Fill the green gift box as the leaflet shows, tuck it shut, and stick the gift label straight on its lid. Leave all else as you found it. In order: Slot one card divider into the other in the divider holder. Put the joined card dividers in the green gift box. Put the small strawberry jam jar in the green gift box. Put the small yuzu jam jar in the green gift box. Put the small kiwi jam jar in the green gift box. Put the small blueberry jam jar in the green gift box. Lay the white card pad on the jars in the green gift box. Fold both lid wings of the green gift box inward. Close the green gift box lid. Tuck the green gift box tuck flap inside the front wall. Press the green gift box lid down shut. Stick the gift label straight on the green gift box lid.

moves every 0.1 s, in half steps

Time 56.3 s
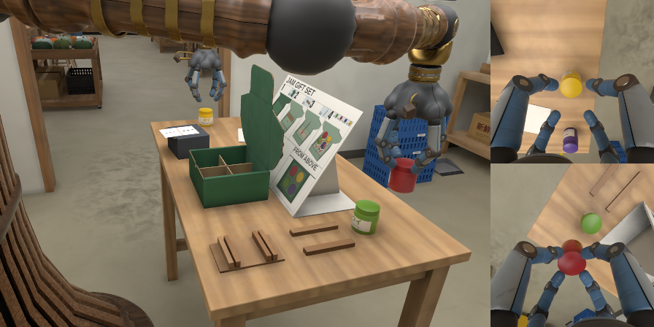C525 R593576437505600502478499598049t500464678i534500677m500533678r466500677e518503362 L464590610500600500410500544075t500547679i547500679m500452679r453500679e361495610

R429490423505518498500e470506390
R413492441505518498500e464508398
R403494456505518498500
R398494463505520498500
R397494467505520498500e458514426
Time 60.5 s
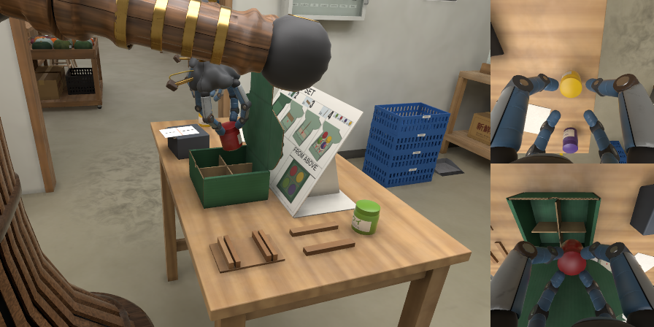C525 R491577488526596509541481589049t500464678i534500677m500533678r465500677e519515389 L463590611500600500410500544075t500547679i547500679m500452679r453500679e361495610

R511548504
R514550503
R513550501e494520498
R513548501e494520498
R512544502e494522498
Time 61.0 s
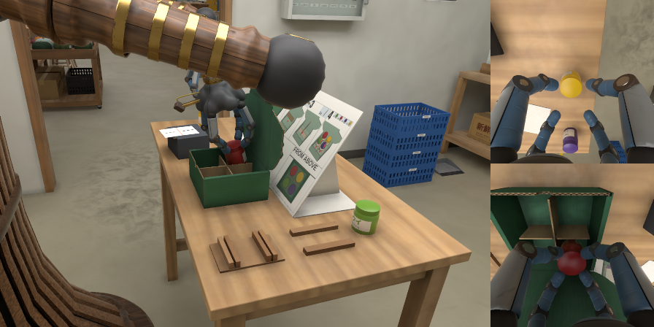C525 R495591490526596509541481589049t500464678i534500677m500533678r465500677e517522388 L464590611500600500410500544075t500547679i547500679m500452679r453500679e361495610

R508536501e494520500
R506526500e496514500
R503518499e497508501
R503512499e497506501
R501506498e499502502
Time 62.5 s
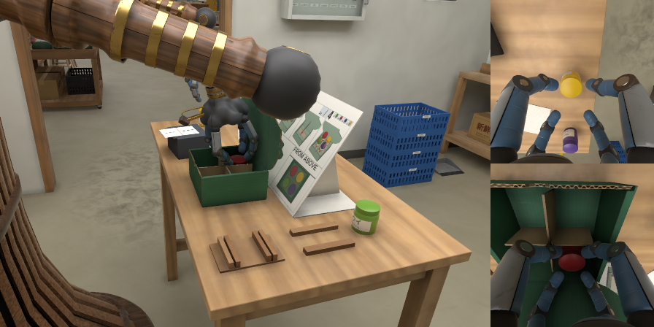C525 R497600490526596509542481589057t500461678i536500678m500538679r462500678e516525387 L464590611500600500410500544075t500547679i547500679m500452679r453500679e361495610

Ri504501501
hold
hold
R494486498 L499514497
R491468496 L500532496
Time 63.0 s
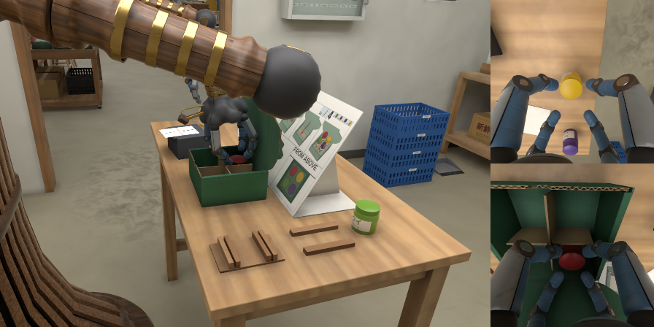C525 R496598490526596509541481589058t500461678i539500678m500538678r462500678e516525387 L463592610500600500410500544075t500547679i547500679m500452679r453500679e361496610

R487452495 L500542496
R485442490t500496500i503500500m500504500r496500500 L500542496
R488432465t500492500i507500500m500508500r491500500e509466478 L500538496e513522501
R494428438m500508500e509462448 L499528497t500497500i497500500m500502500r503500500
R499432418t500495501r494500501e506464427 L498514495t500495500i495500500m500508500r505500500
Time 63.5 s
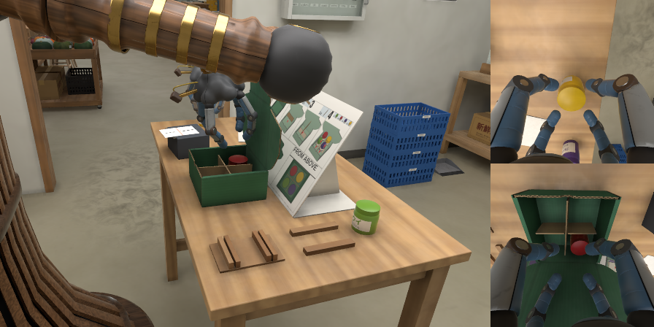C525 R494580481526596509541480589072t500454678i546500678m500546678r455500678e518517381 L464603610500600500410500544073t500546679i546500679m500453679r454500679e363502610

R503438409e501470415 Lt500495500i495500500m500505500
R506440406e495470408 Lt500495500i495500500m500505500r505500500
R506442406e490466408 Lt500495500i495500500m500505500r505500500
R513444406e484468402 Lt500498499i497500499m500503499r503500499
R524446409e476468401 Lt500495498i492500497m500508497r508500497
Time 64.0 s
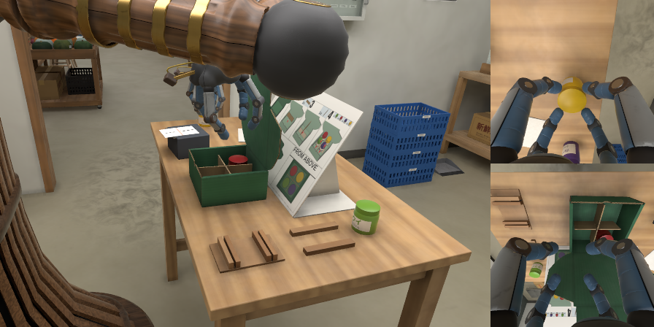C525 R497564456526596510541480589075t500452679i547500678m500547678r453500679e516509355 L464603610500600500410500544058t500539678i539500678m500461678r461500678e363503610

R545454412497500503500e468470400 Lt500499500i499500500m500501500r501500500
R563462419498500506500e461478401 Lt500496499i495500499m500505499r506500499
R576468426498500506500e460480414 Lt500494498i490500497m500509497r509500497
R583472434498502506500 Lt500492497i487500495m500513495r512500495
R585474436498502506500 Lt500502501i503500501m500497501r497500501
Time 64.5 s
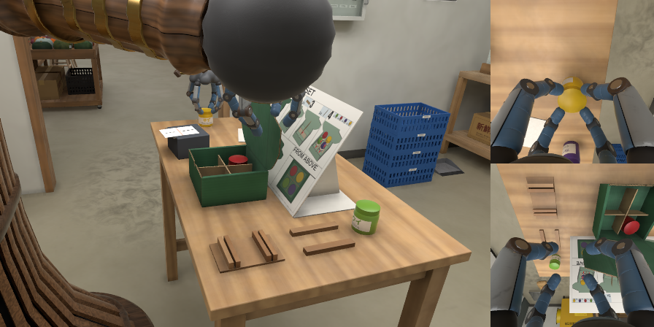C525 R514555437522597508542483589075t500452679i547500678m500547678r453500679e506502329 L464603610500600500410500544050t500535677i535500678m500465677r465500677e363503610

R585474434498500506500 Lt500504502i504500502m501496502r496500502
R585474434497500503500 Li504500502m501496502r495500502
R584478438497502503500e481482471 Lr498500501
R588492448498502506500e489488483 Lt500499500i500500499m500500501
R593512463498502506500e503500503 Lt500499500i499500500m500501500r501500500
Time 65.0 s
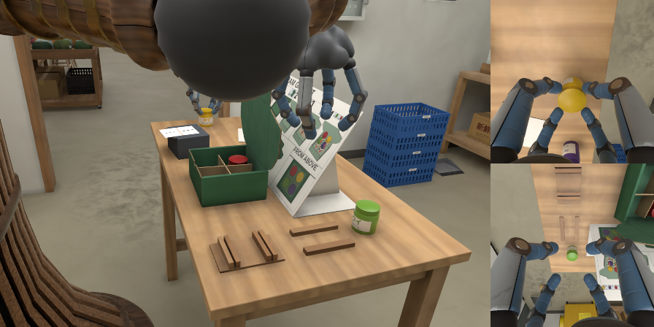C525 R541550420515599506543488589075t500452679i547500678m500547678r453500679e499500318 L464603610500600500410500544057t500538679i538500679m500461680r461500679e363503610

R585542490497502507500e519518529 Li499500500
R575566516495500507500e532530551
R568578530496500505500e536528561
R562582534498502506500
R559580536498502506500
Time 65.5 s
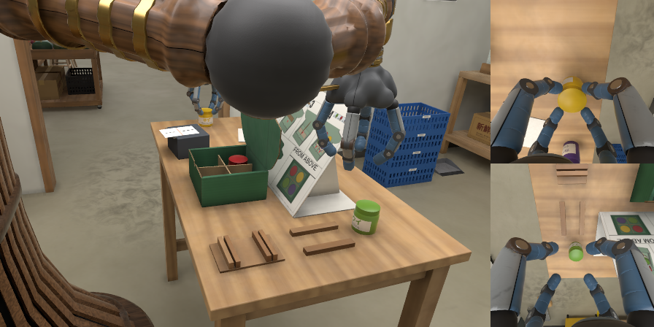C525 R562570425506600503545495589075t500452679i547500678m500547678r453500679e506506330 L464603610500600500410500544056t500538679i538500679m500462679r462500679e363503610

R559580536496500505500
R557578535496500505500e531526576
R552572533498500506500
R540554524499500502500
R524536516500500500500
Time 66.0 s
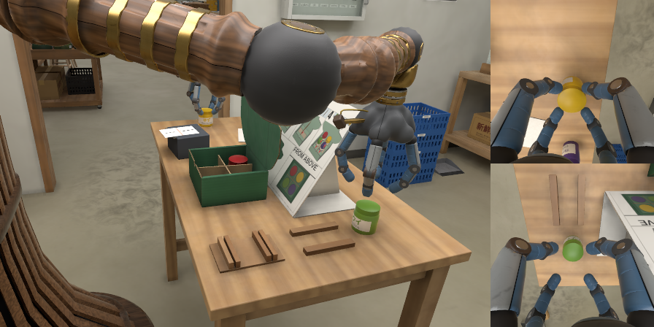C525 R576588433499600500545500589075t500452679i547500678m500547678r453500679e513514348 L464603610500600500410500544056t500538679i538500679m500462679r462500679e363503610

R508518507
R499504502
hold
Lt500497500i496500500m500504500r503500500
Lt500494500i494500500m500506500r505500500
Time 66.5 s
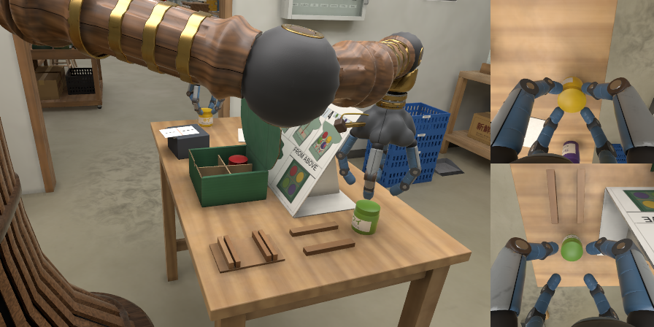C525 R577589434500600500545500589075t500452679i547500678m500547678r453500679e513515350 L464603610500600500410500544053t500536679i537500679m500464679r463500679e363503610

Li494500500r505500500
Lt500499499i498500499m500502499r501500499
Lt500495497i492500496m500508496r506500497
Lt500491496i487500494m500514494r512500495
Lt500488495i483500492m500517492r516500493
Li484500493m500516493r515500494
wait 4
L499496497
hold
hold
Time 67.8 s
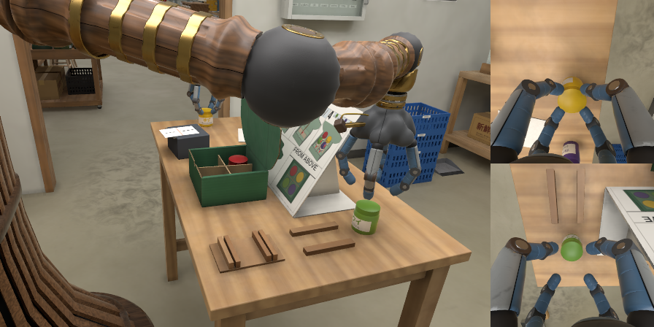C525 R577589434500600500545499589075t500452679i547500678m500547678r453500679e513515350 L464603610500600500410500544049t500534679i534500679m500466679r466500678e363503610

L501480498
L501462498
L499440497
L500422494e501456503
L501408487e506448502
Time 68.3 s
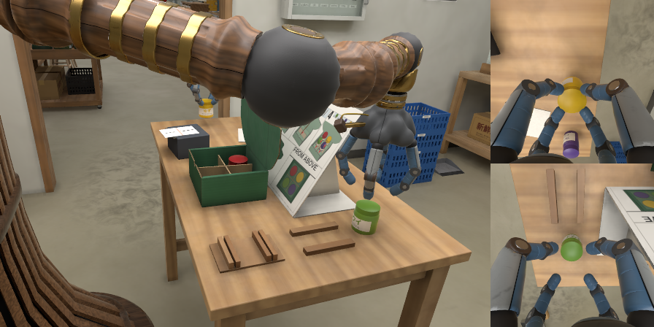C525 R577589434500600500545499589075t500452679i547500678m500547678r453500679e513515350 L464591610500600501410500544049t500534679i534500679m500466679r466500678e361496610

L503406471e506450500
L509430443501500498500e513464501
L513462415501502496500e523486500
L517482399e532496501
L516492397499500497500e540500501
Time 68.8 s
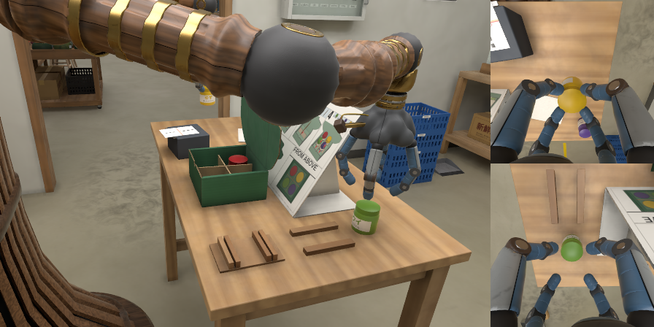C525 R576590434500600500545500589075t500452679i547500678m500547678r453500679e513515350 L467576592502600502410501544049t500534679i534500679m500466679r466500678e364488610

L516494397500500496500e540502501
L517494395e547504501
L515496394500500496500e559506497
L516496397500500496500e556508498
L514496396500502494500e563510497
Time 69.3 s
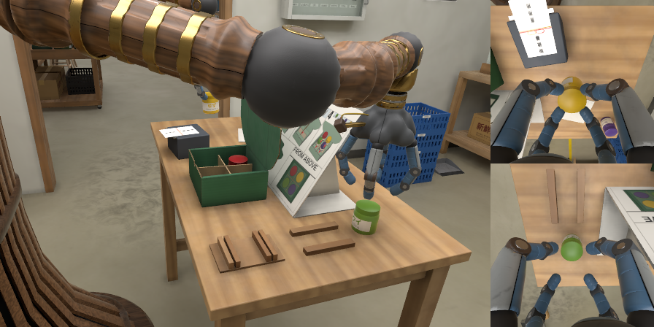C525 R577589434500600501545499589075t500452679i547500678m500547678r453500679e513515350 L472576564506600503410504544049t500534679i534500679m500466679r466500678e376488610

L512496395503502493500e564510495
L512496395503500493500e572508491
L511498395501500492500e576512486
L514494396501502492500m501516494e582514482
L514498396501502492500e591514475
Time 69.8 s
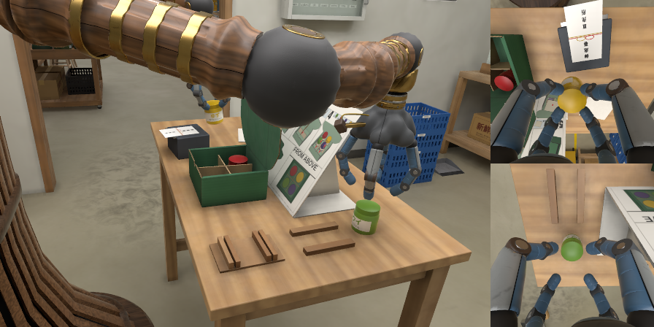C525 R577590434500600501545499589075t500452679i547500678m500547678r453500679e513515350 L477575535514599505411510545049t500534679i534500679m500466679r466500678e397490607

L518496398500502494500
L520496398500502494500
L524496398500500494500e603514454
L528494399500500494500e604508446
L529494402500502494500e602510436
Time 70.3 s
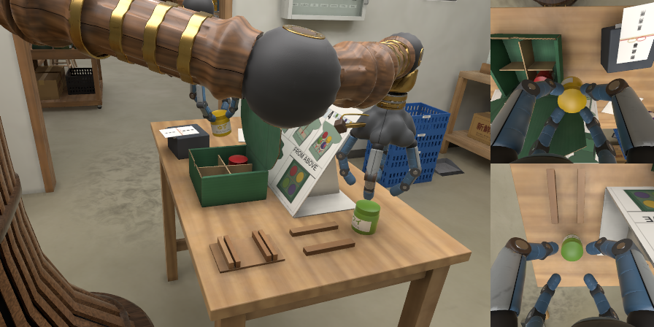C525 R577590434500600501545499589075t500452679i547500678m500547678r453500679e513515350 L484575507519598507412514545049t500534679i534500679m500466679r466500678e425493595

L527494401500502494500e597510432
L527494401500500494500e596508423
Re505498510 L528494404502500494500
L527494408500502494500
L523494417500502494500
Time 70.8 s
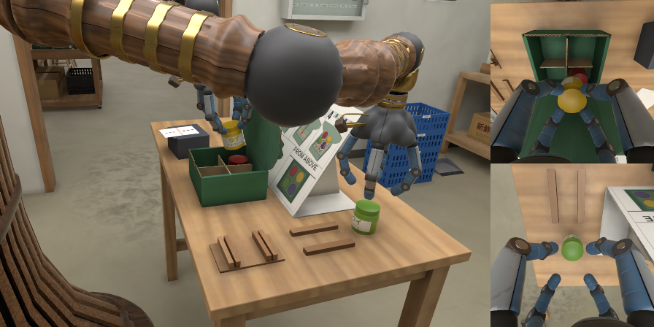C525 R577589434500600500545500589075t500452679i547500678m500547678r453500679e513514350 L492574482524597508413517546049t500534679i534500679m500466679r466500678e451494575

L516498437
L511496461500500496500
L502496484
hold
hold
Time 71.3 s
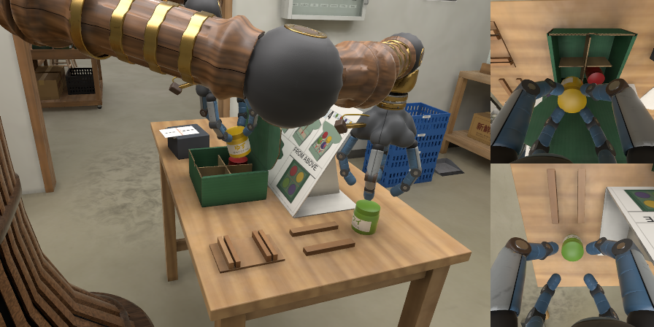C525 R577590434500600501545499589075t500452679i547500678m500547678r453500679e513515350 L496574470526596509414519546049t500534679i534500679m500466679r466500678e459496566

hold
hold
hold
L497498503
L497500503
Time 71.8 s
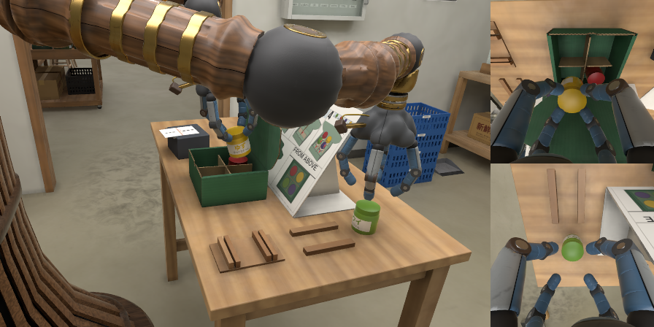C525 R577590434500600501545499589075t500452679i547500678m500547678r453500679e513515350 L496574470526596508414520547049t500534679i534500679m500466679r466500678e458496566

L497500503
hold
hold
hold
L500510500
L504526500
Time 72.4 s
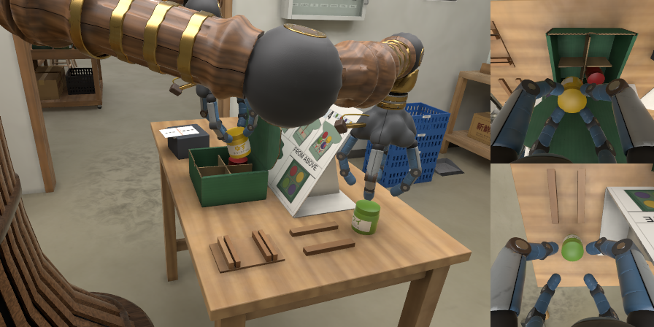C525 R577590434500600501545499589075t500452679i547500678m500547678r453500679e513515350 L496575470527596508414520547049t500534679i534500679m500466679r466500678e458497566

L510542502502500501500
L514550503e503528493
L511552504e499528497
L510548506e497526501
L508546507i485500494m502516493r514499494e494528504
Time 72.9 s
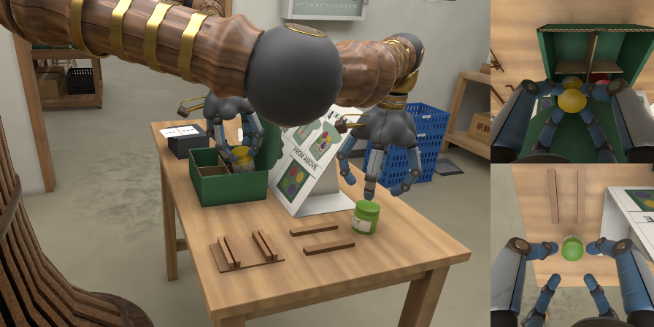C525 R577590434500600501545499589075t500452679i547500678m500547678r453500679e513515350 L500589471526596509414519547049t500534679i534500679m500466679r466500678e459504564

L507542509e494524504
L505532508
L503526508
L504518506
L501516503
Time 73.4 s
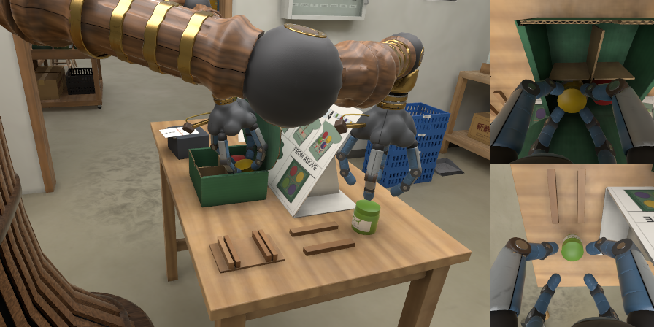C525 R577590434500600501545499589075t500452679i547500678m500547678r453500679e513515350 L503599473526596509414519547049t500534679i535501679m501466679r466500678e458509565

hold
L498502499t500492497i489499496m500512495r511500496
Lt500497499i496500499m500504499r504500499
Lt500501500i501500500m500499500r499500500
Lt500501500i501500500m500499500r499500500
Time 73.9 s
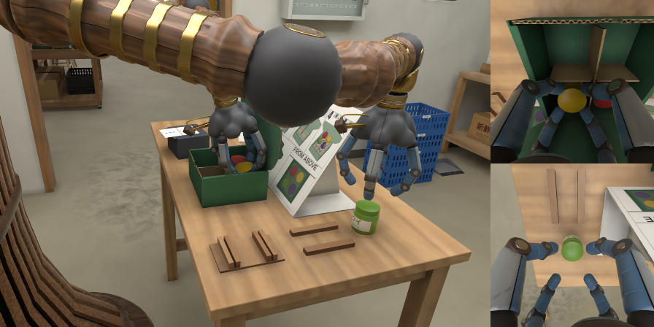C525 R577590434500600501545499589075t500452679i547500678m500547678r453500679e513515350 L503600473526596509414519547051t500535679i535501679m501465680r465500679e458510565

Lt500502499i502500499m500498499r498500499
L497498501t500502500i503500500m500498500
Lt500502500r498500500
Li504499500
Li504499501m500499500
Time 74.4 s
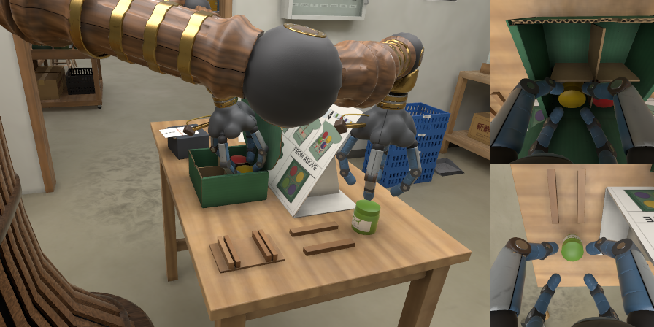C525 R577590434500600501545499589075t500452679i547500678m500547678r453500679e513515350 L503600473526596509414519547056t500538679i536501678m501463679r463500678e458510565

Li504499501
Li505499501r499500500
hold
Li505499501
R497500501 L498496499
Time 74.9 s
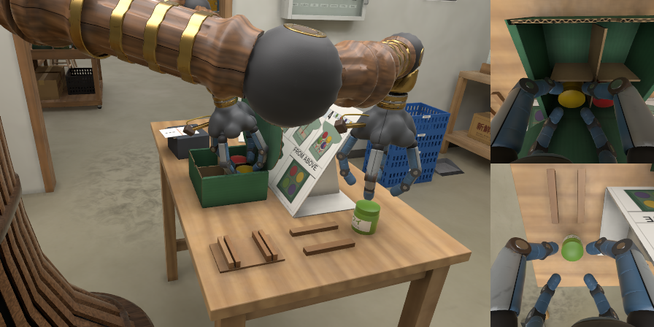C525 R577590434500600501545499589075t500452679i547500678m500547678r453500679e513515350 L503600473526596509414519547056t500538679i537501678m501462679r463500678e458510565

R499514502 L494484498i505499501
R499530502 L491472496i505499501
R497540501 L486458497e503474503
R497542501 L479448498t500503500m500497500r497500500
R497538501 L461446517500500500500t500509500i505500500m499491500r492500500
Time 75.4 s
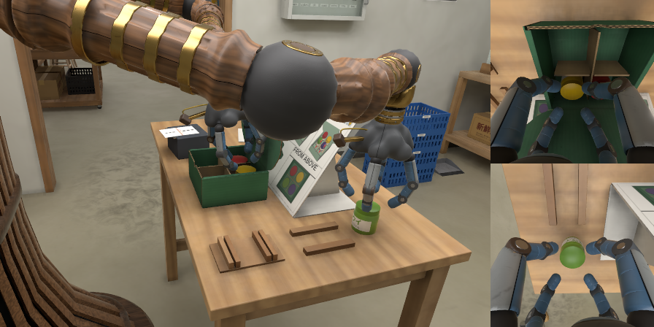C525 R577597434500600501545499589075t500452679i547500678m500547678r453500679e513520351 L501593472526596509414519547057t500538679i542500679m501462679r462500678e458505565

R497530501t500503500i498500501m500498501r503500500 L440454539t500509500r491500501
R495516502t500506500i492500501m500493501r505500500 L428470558e450478562
Ri496500500m500496500r505500500 L427488573499500502500r497500500e435486569
R497496501t500506500i494500500m500494500r506500500 L439496586499500504500e419488576
Rt500505500i496500500m500495500r505500500 L455498594498500506500e410480577
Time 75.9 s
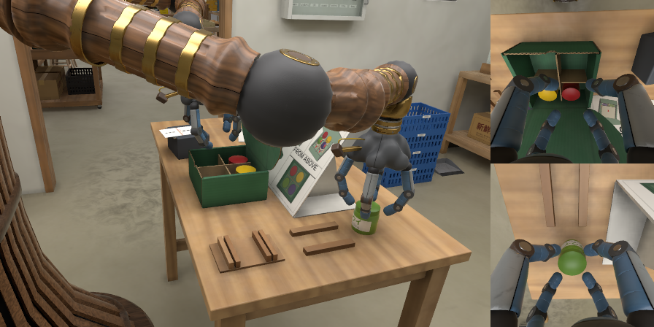C525 R577603434500600501545499589064t500459679i542500679m500542679r458500679e512521352 L483584489526596508414519547075t500547679i547500679m500453679r453500679e442499583

Rt500503498i494500498m500494498r505500498e505500508 L472500601500500506500r499500500
Rt500502500i498500500m500498500r502500500 L484498603500500506500
Rm500499500 L488498605499500508500
Rt500499500i499500500 L488500605497498507500
Rt500504498i492500497m500493497r507500497e502502507 L489498605497498507500e402478544
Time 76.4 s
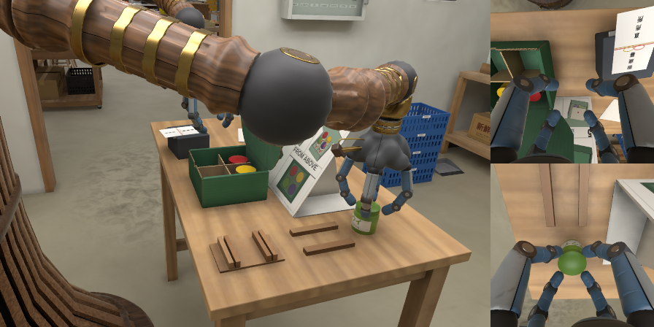C525 R577603434500600501545499589056t500462679i538500679m500538679r462500679e512521352 L478584517520598506413515547075t500547679i547500679m500453679r453500679e413494601

Rt500501500i500499500m501500500r501500500 L489498605500500506500e411476532
Rt500500501m500501501 L492498604500500506500e417476526
Rm500503501r498499501 L499498603498498506500e426484519
L510500602498498506500e444486513
L521504600500500506500e465490508
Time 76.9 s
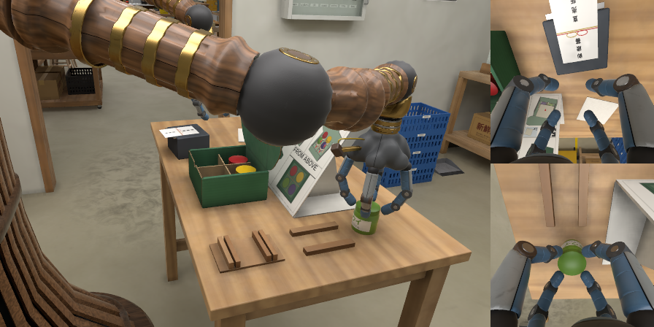C525 R577603434500600501545499589056t500462679i538500679m500538679r463500679e512521352 L477584547514599504412511546075t500547679i547500679m500453679r453500679e389488608

L535504597500500504500
L544504592499500504500
L549502590499500504500
L549504590500500504500e520506497
L547506589e530508494
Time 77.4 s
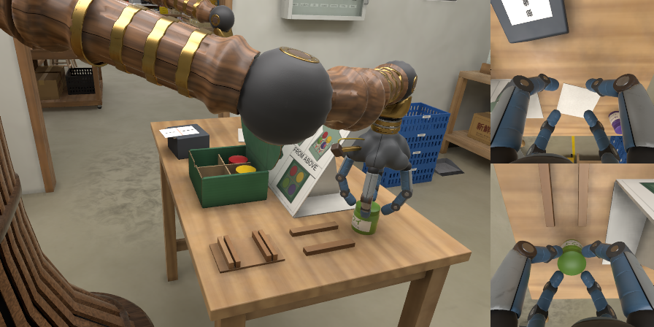C525 R577603434500600500545499589056t500462679i538500679m500538679r462500679e512521352 L489586573509600502412507546075t500547679i547500679m500453679r453500679e388488609

L549504590501498503500e530510494
L550504588500498504500e540516492
L550504588500500504500e545516489
L550502588501500503500e549518489
L549502590501500503500e555518485
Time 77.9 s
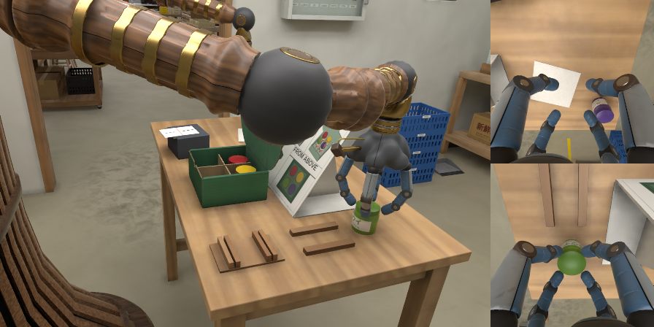C525 R577603434500600500545499589056t500462679i538500679m500538679r462500679e512521352 L503588599504600500411504546075t500547679i547500679m500453679r453500679e398492607

Rt500501499 L550504588501500503500e564520479
L550504588501500503500e570524475
L547504584501498503500e578524470
L542504574501498503500
L532500555
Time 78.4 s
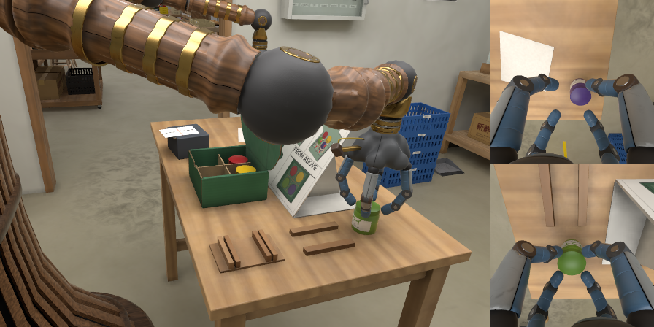C525 R577603434500600500545500589056t500462679i538500679m500538679r462500679e512521352 L516589624500600498411501546075t500547679i547500679m500453679r453500679e416497600

L519500535
L509498516504500500500
hold
hold
Rt500499500i497500500m500498500r503500500
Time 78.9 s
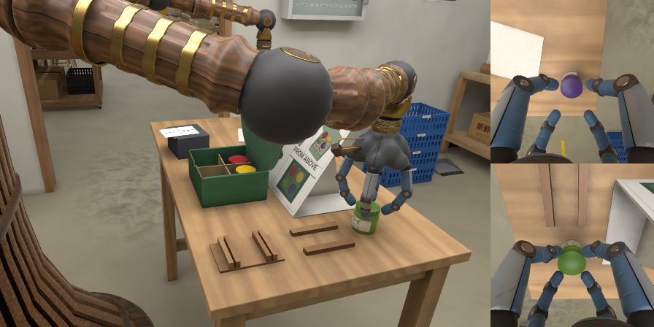C525 R577603434500600501545499589056t500462679i538500679m500538679r462500679e512521352 L519590629500600499411500545075t500547679i547500679m500453679r453500679e420499598

Ri495500500m500495500r505500500
hold
Ri500501500m500495500r500501500
Ri498500499m500499500r502500499
Rt500504499i492500497m500494498r508500497
Rt500508498i486500495m500489495r514500495
Rt500510496i483501493m500485493r517500493
hold
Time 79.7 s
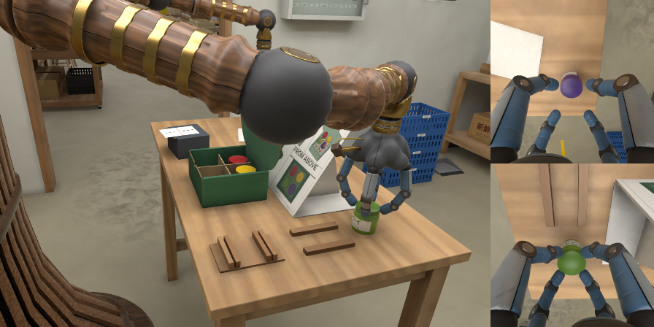C525 R577603434500600501545499589050t500463678i535500679m500533678r466499679e512521352 L519590629500600500411500545075t500547679i547500679m500453679r453500679e420499598

hold
Ri484500493r516501493
hold
L498496495
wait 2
L499496497
hold
R499496497
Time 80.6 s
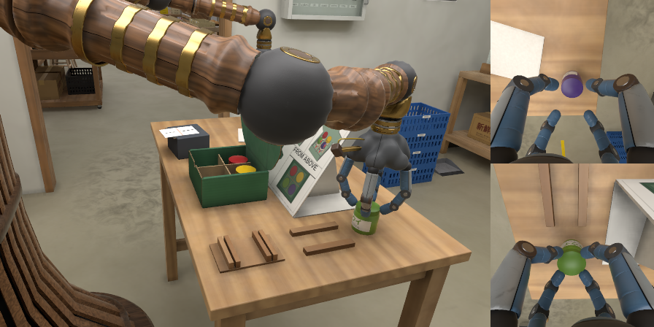C525 R577603434500600500545499589050t500464678i535500679m500533678r466500679e512521352 L519590628500600500411500545075t500547679i547500679m500453679r453500679e420499598

R497482497
R494464493
R481444482
R465430467
R445428459e488470448
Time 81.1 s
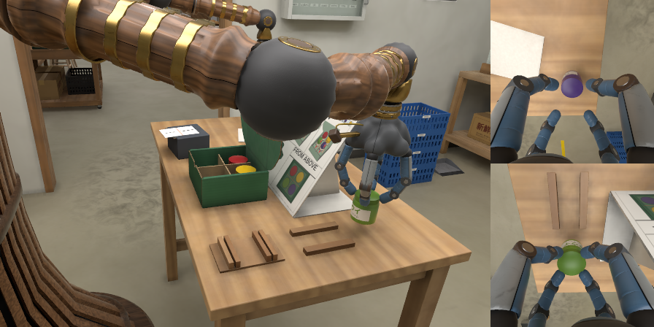C525 R573592431501600501545499589050t500464678i535500679m500533678r466500679e511517345 L520590629500600500411500546075t500547679i547500679m500453679r453500679e420499598

R429436457
R412454462
R401472468e470498444
R395482472e470502450
R394484474e469508454
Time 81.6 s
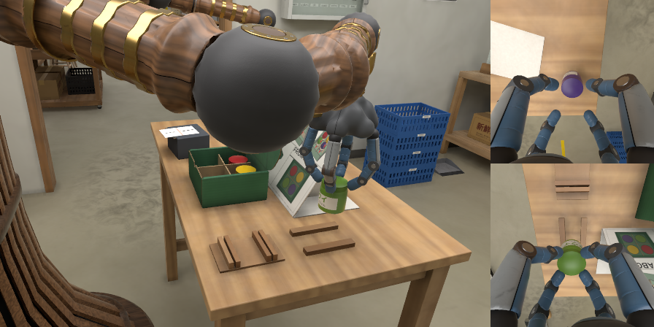C525 R549581421502600501545499589050t500464678i535500679m500533678r466500679e502514326 L519589628500600500411500545075t500547679i547500679m500453679r453500679e420499598

R392486484e475506465
R391486494e483504478
R392484512e494504493
R394484526
R397486540
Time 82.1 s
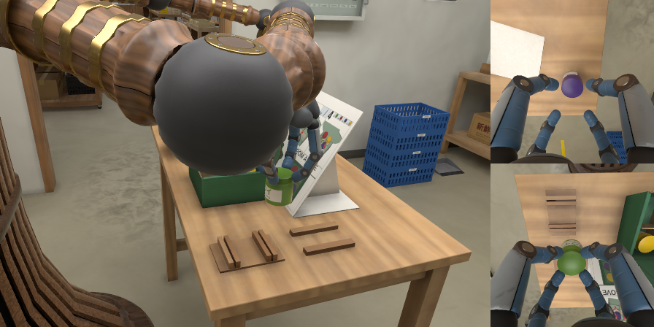C525 R522577421502600501545499589050t500464678i535500679m500533678r466500679e497515319 L519589628500600500411500545075t500547679i547500679m500453679r453500679e420499598

R403488553
R411488564e540506563
R420490574e548504583
R433494584e550506594
R445496592e548508609
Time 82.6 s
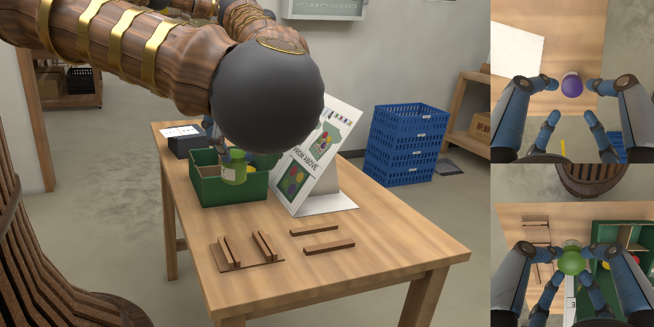C525 R497574440501600500545499589050t500464678i535500679m500533678r466500679e508517337 L520589628500600500411500545075t500547679i547500679m500453679r453500679e421499598

R454498598499500502500e545508616
R459500600e538506618
R463500602e530504617
R464498600e522506611
R464496593m500487495r516502493e513506606
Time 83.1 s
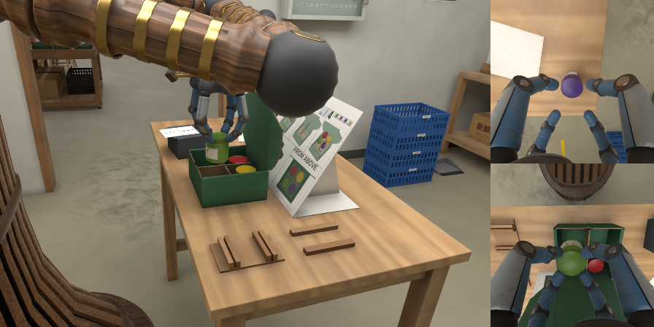C525 R486575466500600499545501589050t500464678i535500679m500533678r466500679e517518371 L520590629500600500411500545075t500547679i547500679m500453679r453500679e420499598

R467498586e508502597
R475498565e503502570
R484498541e500500545
R494498517
hold
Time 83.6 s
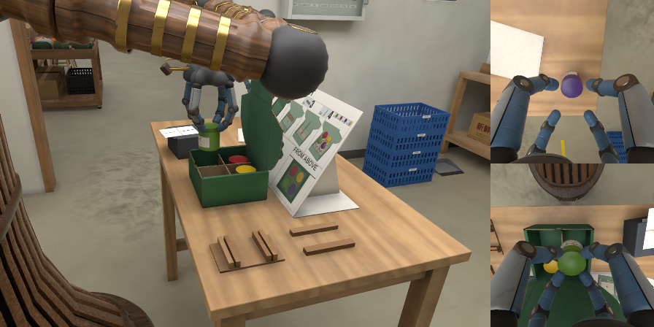C525 R479575484500600499545501589050t500464678i535500679m500533679r466500679e518518389 L519590629500600500411500545075t500547679i547500679m500453679r453500679e420499598

R499496497
hold
hold
hold
R496514499
